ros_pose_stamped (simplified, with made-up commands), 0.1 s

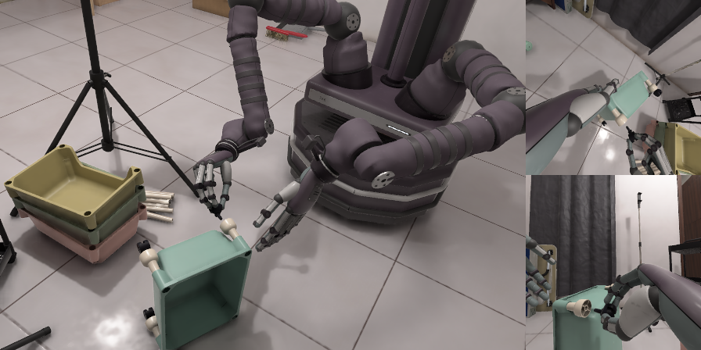R 746 -128 314, 63 56 -54, 76 -29 58, 16, tips 16 27 139, 24 57 140, 6 58 140, -9 36 57, -23 36 52. L 733 -23 399, 6 -88 -48, -63 -41 66, 32, tips 70 -111 87, 26 -157 112, 4 -160 127, -19 -149 122, -42 -117 111. Camera 1334 326 1024, -67 -38 -63, -57 82 11
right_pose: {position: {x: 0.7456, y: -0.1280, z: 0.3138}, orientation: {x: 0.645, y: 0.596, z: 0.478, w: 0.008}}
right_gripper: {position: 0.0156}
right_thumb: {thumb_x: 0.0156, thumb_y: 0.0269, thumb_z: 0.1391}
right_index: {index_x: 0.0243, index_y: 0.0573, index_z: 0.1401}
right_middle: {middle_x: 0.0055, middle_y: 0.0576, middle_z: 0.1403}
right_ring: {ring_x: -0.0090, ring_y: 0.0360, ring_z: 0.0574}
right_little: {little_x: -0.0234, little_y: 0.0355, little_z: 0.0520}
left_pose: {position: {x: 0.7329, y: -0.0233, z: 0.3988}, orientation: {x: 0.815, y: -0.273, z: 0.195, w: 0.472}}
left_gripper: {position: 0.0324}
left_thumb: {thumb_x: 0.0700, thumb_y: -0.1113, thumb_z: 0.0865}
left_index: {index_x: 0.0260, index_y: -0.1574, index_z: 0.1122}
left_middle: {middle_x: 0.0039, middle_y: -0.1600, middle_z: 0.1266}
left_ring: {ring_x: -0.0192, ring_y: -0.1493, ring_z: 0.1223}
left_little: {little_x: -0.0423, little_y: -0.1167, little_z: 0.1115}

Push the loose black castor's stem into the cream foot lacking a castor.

right_pose: {position: {x: 0.7455, y: -0.1282, z: 0.3141}, orientation: {x: 0.645, y: 0.596, z: 0.478, w: 0.008}}
right_gripper: {position: 0.0011}
right_thumb: {thumb_x: 0.0175, thumb_y: 0.0524, thumb_z: 0.1303}
right_index: {index_x: 0.0217, index_y: 0.0452, index_z: 0.1355}
right_middle: {middle_x: 0.0060, middle_y: 0.0437, middle_z: 0.1338}
right_ring: {ring_x: -0.0090, ring_y: 0.0352, ring_z: 0.0579}
right_little: {little_x: -0.0234, little_y: 0.0356, little_z: 0.0520}
left_pose: {position: {x: 0.7328, y: -0.0234, z: 0.3989}, orientation: {x: 0.815, y: -0.273, z: 0.195, w: 0.472}}
left_gripper: {position: 0.0307}
left_thumb: {thumb_x: 0.0631, thumb_y: -0.1179, thumb_z: 0.0821}
left_index: {index_x: 0.0274, index_y: -0.1591, index_z: 0.1096}
left_middle: {middle_x: 0.0039, middle_y: -0.1691, middle_z: 0.1175}
left_ring: {ring_x: -0.0183, ring_y: -0.1611, ring_z: 0.1117}
left_little: {little_x: -0.0407, little_y: -0.1328, little_z: 0.0996}
